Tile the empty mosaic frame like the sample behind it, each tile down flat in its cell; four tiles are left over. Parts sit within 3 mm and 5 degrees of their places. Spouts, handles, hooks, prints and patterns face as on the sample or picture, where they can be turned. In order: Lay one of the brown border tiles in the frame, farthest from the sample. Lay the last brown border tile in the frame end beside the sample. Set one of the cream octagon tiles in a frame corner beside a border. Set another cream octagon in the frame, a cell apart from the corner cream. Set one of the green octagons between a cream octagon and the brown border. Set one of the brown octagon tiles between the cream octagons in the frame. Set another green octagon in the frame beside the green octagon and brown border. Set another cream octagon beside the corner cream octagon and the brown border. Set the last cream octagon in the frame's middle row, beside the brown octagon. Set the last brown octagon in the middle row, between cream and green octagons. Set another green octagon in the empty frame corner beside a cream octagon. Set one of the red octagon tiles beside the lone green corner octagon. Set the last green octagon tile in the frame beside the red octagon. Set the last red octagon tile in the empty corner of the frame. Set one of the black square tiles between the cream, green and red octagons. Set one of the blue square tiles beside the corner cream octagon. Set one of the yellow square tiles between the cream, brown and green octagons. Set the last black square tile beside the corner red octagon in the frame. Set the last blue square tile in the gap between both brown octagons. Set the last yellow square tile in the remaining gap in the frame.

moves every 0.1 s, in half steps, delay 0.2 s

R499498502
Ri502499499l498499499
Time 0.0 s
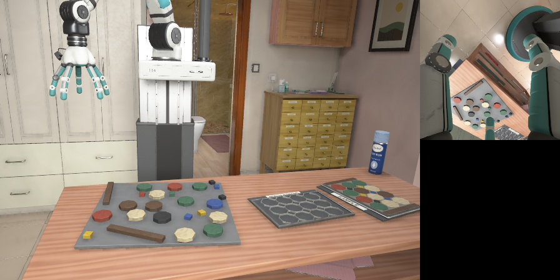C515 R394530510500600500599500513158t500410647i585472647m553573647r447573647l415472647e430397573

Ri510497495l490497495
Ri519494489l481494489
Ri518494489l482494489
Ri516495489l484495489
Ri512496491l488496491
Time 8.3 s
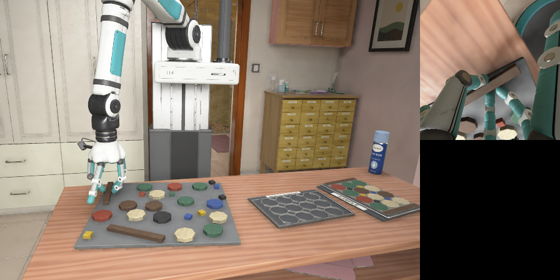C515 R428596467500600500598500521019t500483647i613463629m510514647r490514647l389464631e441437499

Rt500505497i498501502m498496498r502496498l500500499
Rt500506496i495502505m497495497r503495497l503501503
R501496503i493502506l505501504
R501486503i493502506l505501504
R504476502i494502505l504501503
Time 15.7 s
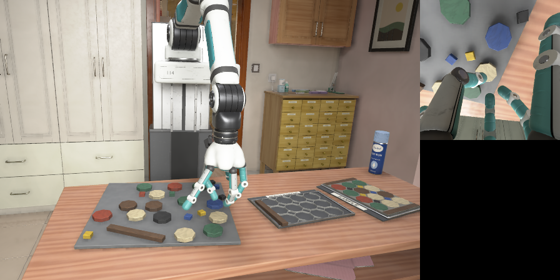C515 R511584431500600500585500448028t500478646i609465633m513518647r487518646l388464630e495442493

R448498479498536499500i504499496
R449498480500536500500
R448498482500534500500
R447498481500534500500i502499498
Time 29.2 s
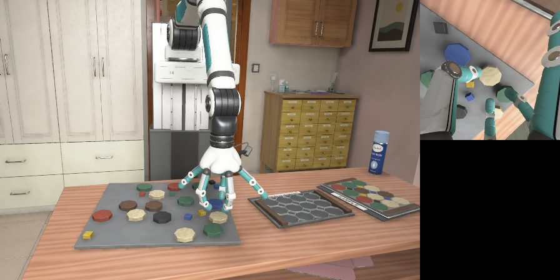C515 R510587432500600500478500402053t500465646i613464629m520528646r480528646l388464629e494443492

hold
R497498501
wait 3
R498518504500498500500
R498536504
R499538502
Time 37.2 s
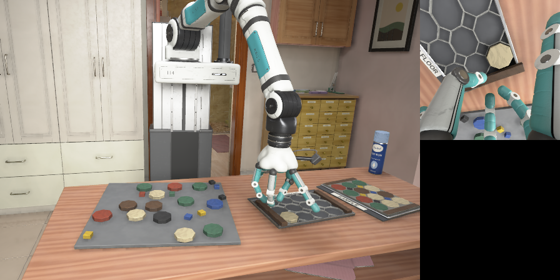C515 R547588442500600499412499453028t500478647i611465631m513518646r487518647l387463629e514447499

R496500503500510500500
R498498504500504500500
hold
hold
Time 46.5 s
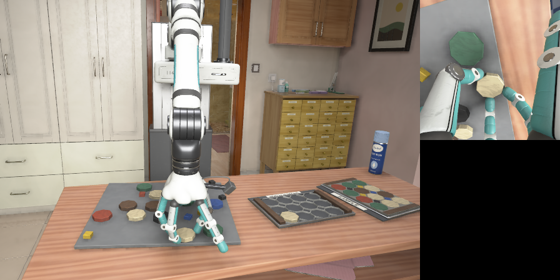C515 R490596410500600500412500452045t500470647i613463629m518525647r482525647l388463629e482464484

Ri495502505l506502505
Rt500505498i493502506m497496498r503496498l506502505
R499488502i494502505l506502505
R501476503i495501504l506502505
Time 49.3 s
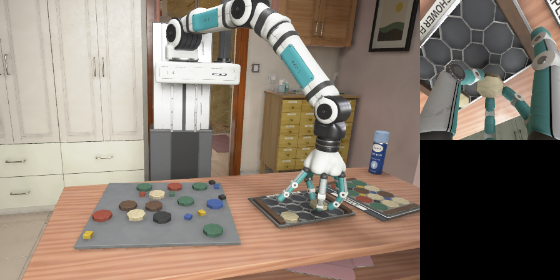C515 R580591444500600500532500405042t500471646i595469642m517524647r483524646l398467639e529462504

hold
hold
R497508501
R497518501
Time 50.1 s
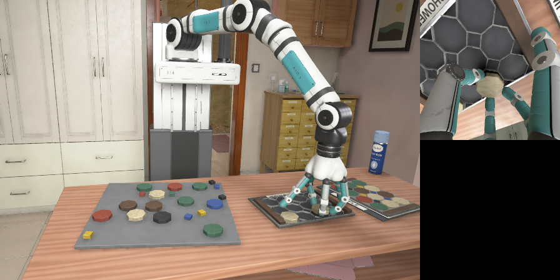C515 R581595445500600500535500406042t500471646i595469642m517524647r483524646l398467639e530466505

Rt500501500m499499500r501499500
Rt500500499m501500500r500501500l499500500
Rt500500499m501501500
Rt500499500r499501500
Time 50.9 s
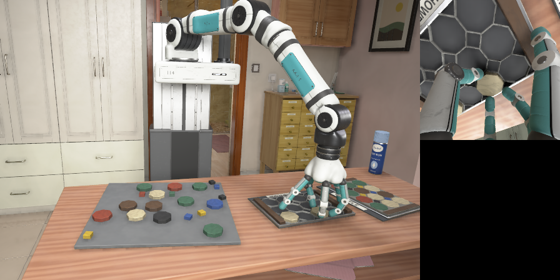C515 R581596445501600500535500406045t500469646i595469642m518525646r482524646l398467638e530467504

R484462496500498500500t500497500i510497493m502503500r498503500l494498495
R469452490t500497500i513496491l492497493
R444456482500496500500t500497500i512496492
R420466472500492500500i508497493l493497494
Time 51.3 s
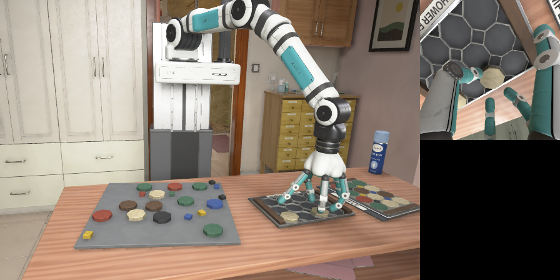C515 R578589444500600500535500406052t500466646i603466637m520528646r480528646l396466637e528460504

R409480466500492500500i505499496l493498494
R407492467499494502500i503499497l493498494
R407498467501494503500l496499496
R407496467502492501500i503499497
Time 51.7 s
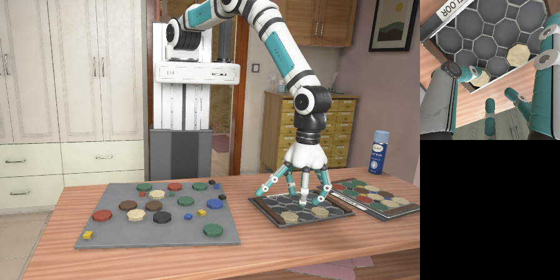C515 R562584437501600500540500408054t500465646i610464632m520528646r480528646l390464632e521453501

R407498467500492500500
R407498467500494500500i503499497l497499497
R407498467500494500500l498499498
R408498465499494502500l496499497
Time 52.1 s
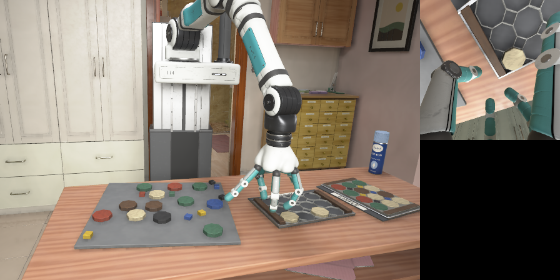C515 R542584430500600500545500411054t500465646i611464631m520528646r480528646l390464632e511450496

R409500466499494502500
R410502469500492500500l499499498
R418504471498492499500
R430506474498494499500
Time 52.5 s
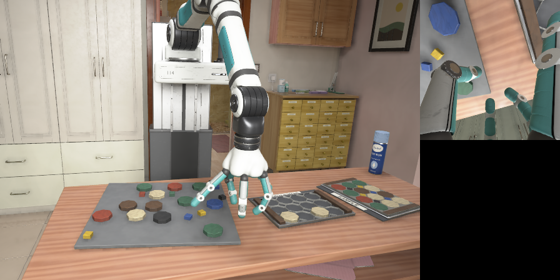C515 R522585422500600501549500413054t500465646i611464631m520528646r480528646l387464629e500450491

R448508482499496502500
R464506490499496502500
R482500495l500500501
R494498499
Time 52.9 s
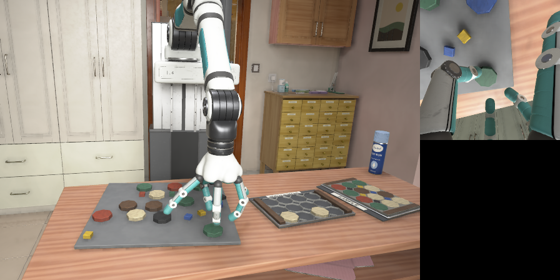C515 R507587416500600500554500416054t500465646i611464631m520528646r480528646l388463629e491453488

hold
hold
R498518504500498500500
R498536504
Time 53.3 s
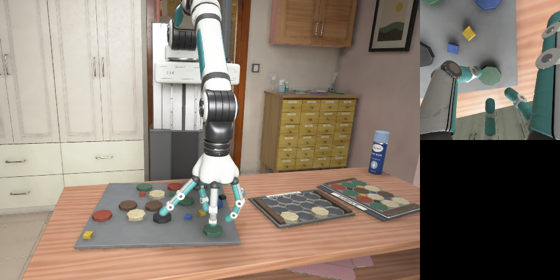C515 R507587416500600500554500416054t500465646i611464630m520528646r480528646l387463629e491453488

R498538504
R497526501
R498516504
R499508502
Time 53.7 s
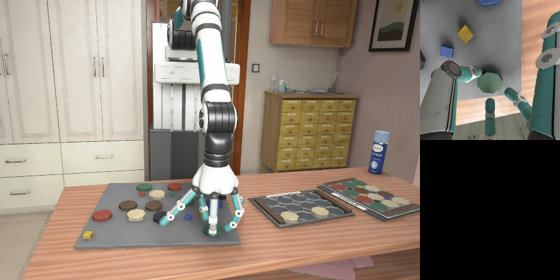C515 R507594416500600500555500416054t500465646i611464630m520528646r480528646l388463630e491458487

hold
R497500501
Rt500501500i501500499m499499500r500499500
Rt500504500m498496500r502496500
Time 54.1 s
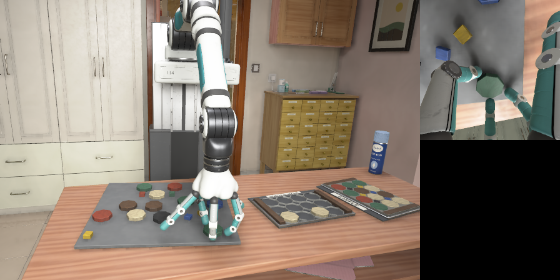C515 R507596416500600500555500416054t500465646i611464630m520528646r480528646l388463630e491461486

hold
Rt500504500i502499498m497496500r503497500
Rt500504500m497496500r503497500
Rt500504500r503497500
Rt500501500m499500500r500499500
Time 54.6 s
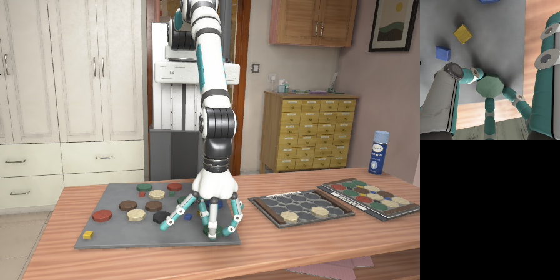C515 R507596416500600500555500416046t500469646i610464631m518525646r482525646l388463630e491461486

Rt500503498i500501500m498497498r502498498l501501501
R499496502t500504498i496501503m497497498r502497498l504502504
R499488502t500505498i495502505m497496498r503496498l506502505
R501476503i496501503l506502505
R515466510i498501502r503497499l505502504
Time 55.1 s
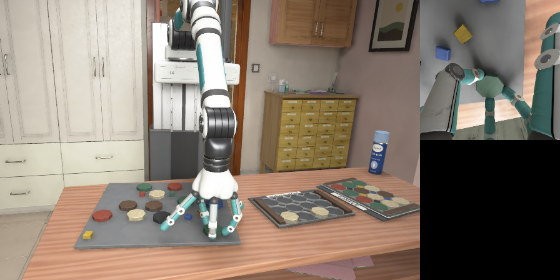C515 R507596416500600500555500416042t500470646i609465633m517523646r483524646l389464631e491461486

R535462516500504500500i498501501l506502504
R561468525500506500500i497501502l506502504
R580478533500506500500i497501502l506502504
R589488538501506498500i495501503l506502503
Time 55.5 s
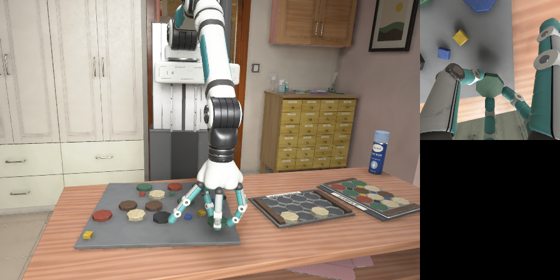C515 R513589418500600500553500415042t500471646i603467637m517523646r483524646l397467637e495453489

R589494538501506498500
R587496537500506500500
R590496536500506500500i496501502l501500501
R590498536501506498500
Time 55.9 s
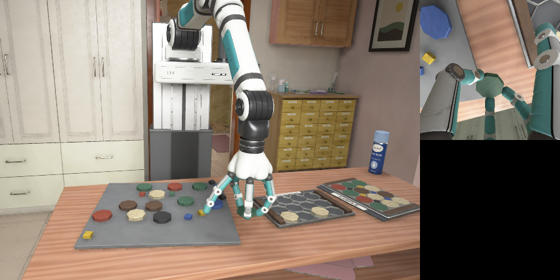C515 R530587425500600500550500413042t500471646i599468640m517523646r483524646l404469641e503452492

R589498538501506498500
R589498538500506500500
R590496536500506500500
R589498538501506498500
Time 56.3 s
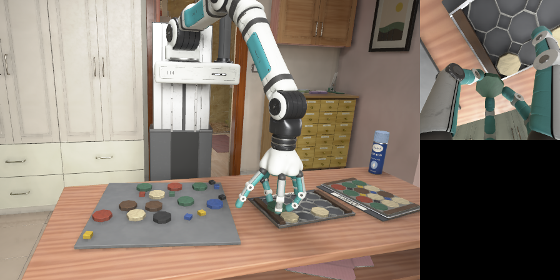C515 R550587433500600500545500411042t500471646i596469642m517523646r483524646l404469642e514453497

R589500538499506497500
R589502538498506499500
R587506537500506500500
R578510532501506498500
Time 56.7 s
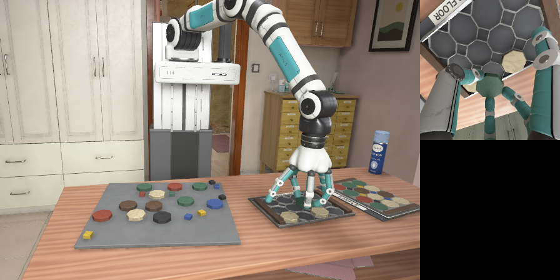C515 R571587441500600500541500409042t500471646i596469642m517523646r483524646l405469642e524457502

R565512527501506498500
R546510520500506500500
R529508513
R511504508
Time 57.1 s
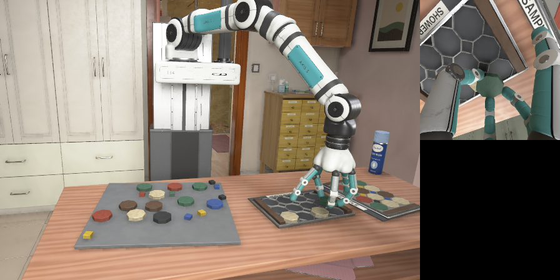C515 R588590448500600501537501407042t500471646i596469642m517523646r483524646l405469642e533465507

R501500503499500497500
R497496501
hold
hold
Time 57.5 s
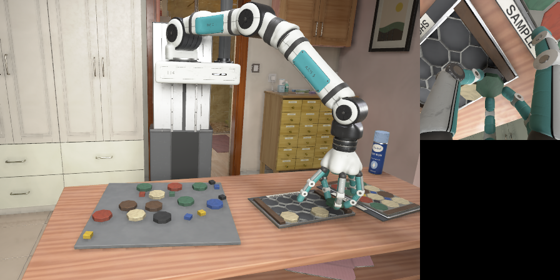C515 R593591449500600500535500406042t500471646i596469642m517523646r483524646l405469642e534468508

hold
R497508501500502500500
R497516501
R497518501
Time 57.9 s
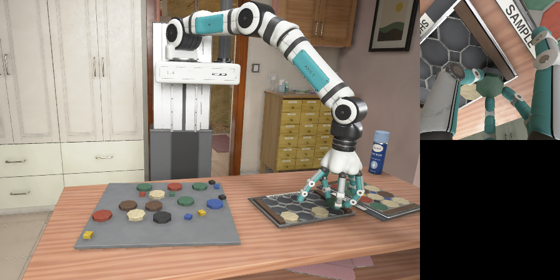C515 R593591449500600500535500406042t500471646i596469642m517523646r483524646l405469642e534468508

R499512502
R498508504
R497502501t500503499m498497499
R497500501t500501500m499499500r501499500
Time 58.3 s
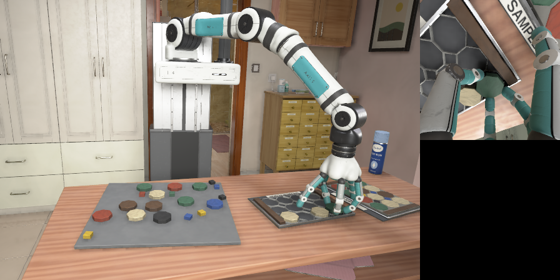C515 R593595449500600500534500406042t500471646i596469642m517523646r483524646l405469642e534472508

R496498503t500499500m500501500r500501500
R498488504r499501500
R495476502t500501500m499500500r500500499
R481460501500498500500t500500499i502499499m501501500r500501500l498499499
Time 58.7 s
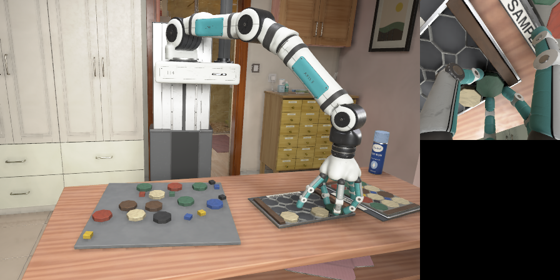C515 R592596449500600500534500406044t500469647i596469642m518524647r482524647l405469642e534472508

R463452501500496500500t500496500i509497494m503504500r497504500l490497494
R435456500500496500500t500495500i511497492l488496491
R408466499500496500500i511497492l489497492
R395480497500496500500i509497493l492497493
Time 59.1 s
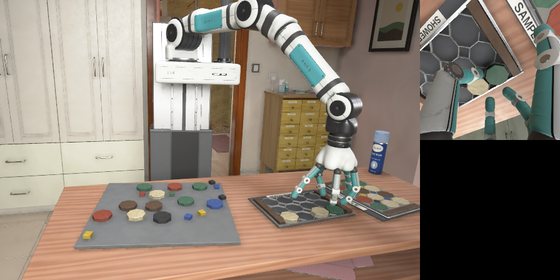C515 R587587449500600500536500407048t500468646i600467639m519526646r481526646l399467639e533463508

R393492498500494500500i507498495m501501500l494498495
R393498498502494501500
R394498499501494503500l497499497
R395498497499494502500
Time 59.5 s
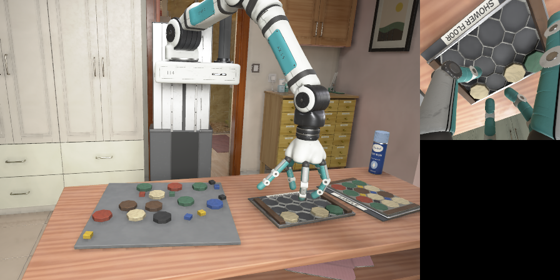C515 R564584448501600500540500408053t500465646i612464630m520528646r480528646l390464631e524448505

R393498498500496500500
R393498498500496500500
R393498498500494500500
R393496498500494500500
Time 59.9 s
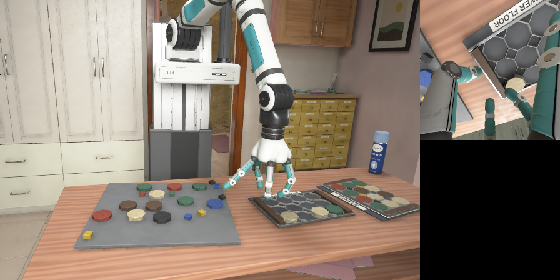C515 R541584447500600500543500410054t500465646i613464629m521528646r480528646l389464631e513440501

R393498498499496502500
R395498497499496502500
R394498499502494501500
R393498498502494501500
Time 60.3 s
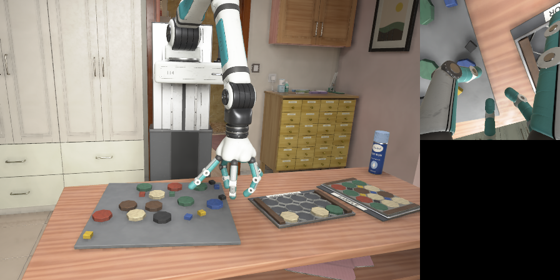C515 R518584446500600500547499412054t500465646i613464629m521528646r479528646l389464631e500436498

R393498498499496502500
R393498498499496502500
R394498499500494500500
R394498499500494500500
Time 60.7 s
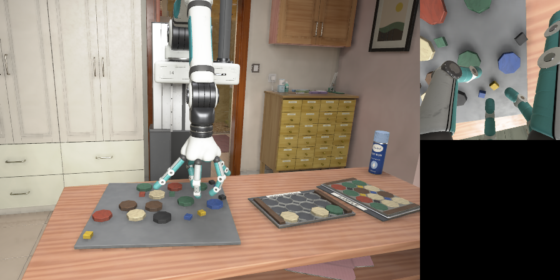C515 R494584445500600500550500414054t500465646i613464629m521528646r479528646l389464631e487433496

R394498496499494502500
R394500496499496502500
R395504497500496500500
R406506498500494500500
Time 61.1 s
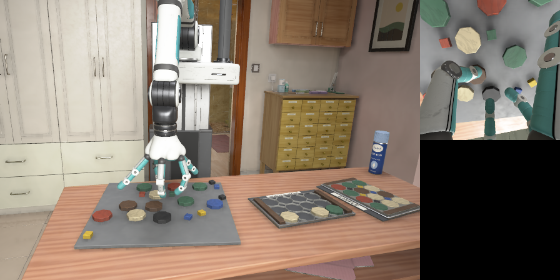C515 R471584444500600500554500416054t500465646i613464629m521528646r479528646l389464631e473433495

R421508499
R443506502499496502500
R462504500
R481502501
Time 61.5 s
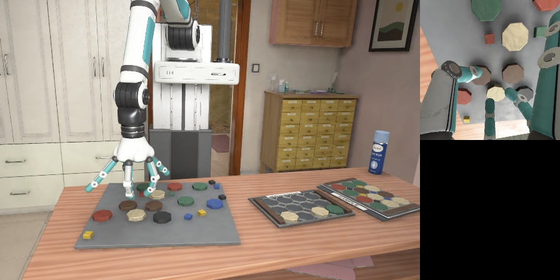C515 R451586444501600500558500418054t500465646i613464629m521528646r479528646l389464631e459435494

R495500502
hold
hold
hold
hold
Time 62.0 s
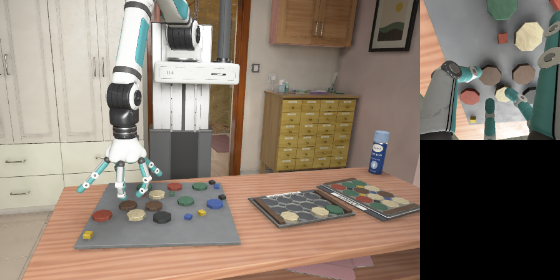C515 R448587443500600500558500419054t500465646i613464629m521528646r479528646l389464631e458436494

R502500501
hold
R501498503
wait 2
R499518502
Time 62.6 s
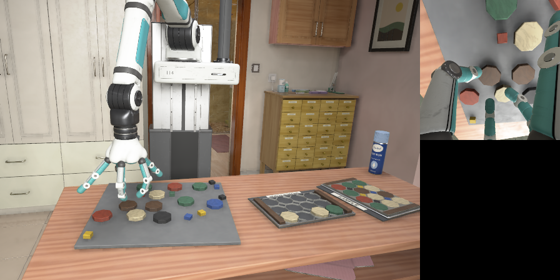C515 R448587443500600500558500418054t500465646i613464629m521528646r479528646l389464631e458436494

R499536502
R499538502
R499528502
R501516503
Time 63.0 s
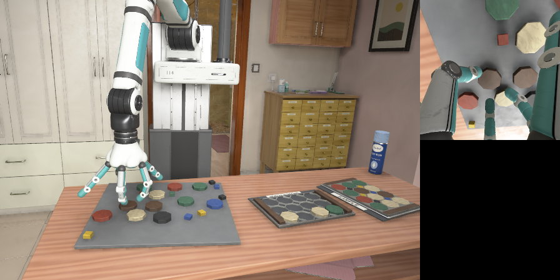C515 R448591444500600500558500419054t500465646i613464629m521528646r479528646l389464631e458439493

R501508503
R500502500
hold
hold
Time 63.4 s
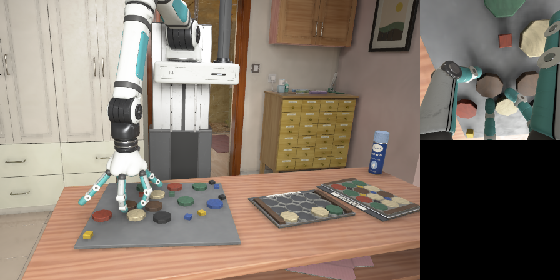C515 R449596444500600500558500418054t500465646i613464629m521528646r479528646l389464631e457443491

Rt500501500m499499500r501499500
Rt500504500m497496500r502497500
hold
Rt500504500m497496500r502497500
Rt500504500m497496500r502497500
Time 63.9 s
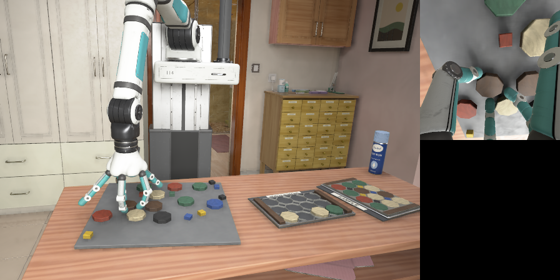C515 R448596443500600500558500418049t500467646i613464629m519526647r481526646l389464631e457443491

Rt500504500m497496500r502497500
Rt500499500m500499500r501499500
Rt500503499m498498499r501498499l499500499
Rt500505498i496501503m497496498r502497499l502501502
R499490502i494502505m497497498l504502504
R504478502t500505498i494502505m497496498r503497499l505502504
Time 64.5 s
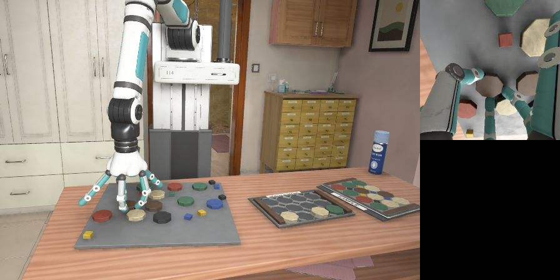C515 R449596443500600500558500418043t500470647i612464630m517523647r482524646l389464631e457443491

R520466501i494502505l505501504
R542460502500502500500i494502505
R572466501500506500500i494502504l504501503
R593478499500506500500
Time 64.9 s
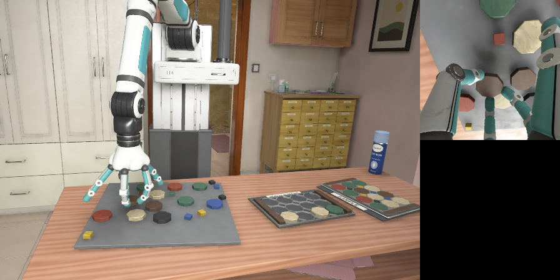C515 R452591443500600500558500418042t500471646i605466636m517523647r482524647l395466636e459440492

R603490498500506500500i497501502r503497498l502501501
R605496498501506498500i496501502l501501501
R604498500501506498500i496501502l502501501
R602498499500506500500
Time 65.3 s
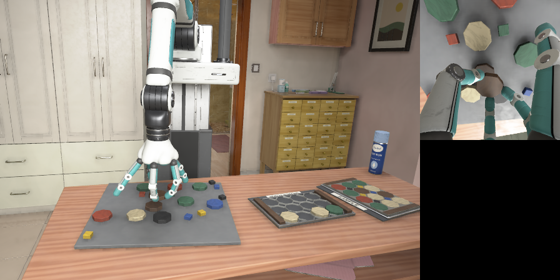C515 R472587443500600500554500416042t500471646i600468640m517523647r482524646l399467639e471435493

R603498498500506500500
R602498499501506498500l503501501
R602498499501506498500l503501502
R602498499498506499500
